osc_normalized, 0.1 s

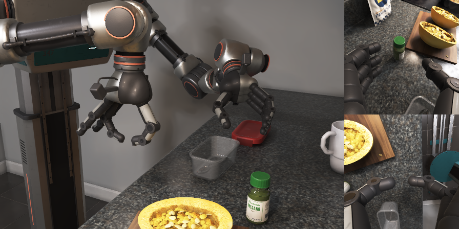R 632 -172 1075, 3 -9 -100, -95 -31 -1, 19, tips 0 -19 129, 23 103 129, 0 18 131, -23 100 131. L 738 73 1089, 66 -56 -49, -65 -76 0, 68, tips 0 44 145, 23 -42 147, 0 -42 147, -23 -42 147. Base. Camera 1180 -570 1365, -69 65 -32, 68 73 1

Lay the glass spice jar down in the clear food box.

[0.000, 0.000, 0.000, 0.000, 0.000, 0.000, 0.71, 0.000, 0.000, 0.000, 0.000, 0.000, 0.000, 0.000, 0.000, 0.000, 0.000, 0.000, 0.000, 0.044, -0.029, -0.023, 0.000, 0.000, 0.000, -0.09, 0.000, 0.000, 0.000, 0.000, 0.000, 0.000, 0.000, 0.000, 0.000, 0.000, 0.000, 0.000, 0.000, 0.000, 0.000]
